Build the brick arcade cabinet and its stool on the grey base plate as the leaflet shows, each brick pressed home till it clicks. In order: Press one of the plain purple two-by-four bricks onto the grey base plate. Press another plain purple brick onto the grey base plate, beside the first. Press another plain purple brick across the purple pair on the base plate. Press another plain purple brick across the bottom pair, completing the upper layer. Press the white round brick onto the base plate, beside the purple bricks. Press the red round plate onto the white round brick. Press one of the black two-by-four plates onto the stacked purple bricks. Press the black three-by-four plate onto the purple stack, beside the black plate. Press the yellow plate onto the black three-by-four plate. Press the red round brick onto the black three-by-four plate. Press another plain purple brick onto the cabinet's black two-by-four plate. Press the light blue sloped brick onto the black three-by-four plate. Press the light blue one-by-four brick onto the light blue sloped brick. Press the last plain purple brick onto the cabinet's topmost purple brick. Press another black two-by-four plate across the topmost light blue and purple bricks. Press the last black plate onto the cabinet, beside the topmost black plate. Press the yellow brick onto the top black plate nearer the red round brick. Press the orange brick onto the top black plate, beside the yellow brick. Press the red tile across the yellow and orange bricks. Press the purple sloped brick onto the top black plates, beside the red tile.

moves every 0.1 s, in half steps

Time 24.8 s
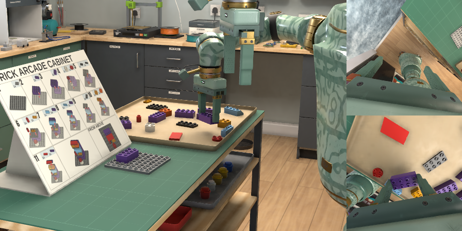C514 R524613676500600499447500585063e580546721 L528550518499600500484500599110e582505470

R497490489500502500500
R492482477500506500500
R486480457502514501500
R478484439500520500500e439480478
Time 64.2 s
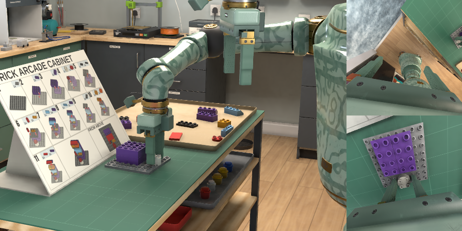C514 R486620600500600500541500591038e524551660 L528550518499600500484500599110e583505470

R500462500
R500444500
R516438516500496500500
R542448543501490498500
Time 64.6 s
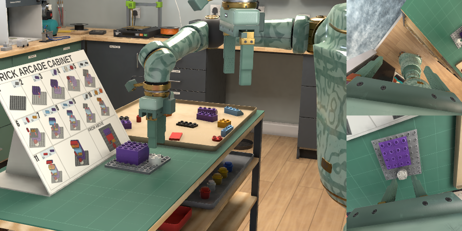C514 R488609602500600500538500592038e524545663 L528551518499600500484500599110e582505470

R563468566501484498497
R571486578500480500500e535480592
R573498581501480498500
R573502581501480498500
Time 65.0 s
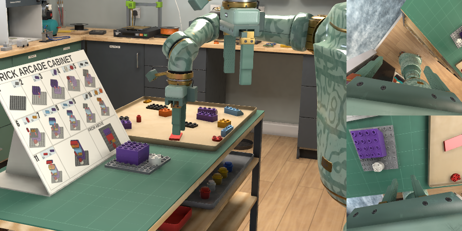C514 R503606618499600500525500597035e531541681 L529550518499600500484500599110e582505470

R572506583501480498500
R569508584499478497500
R567510587499478497500
R566510589501480498500
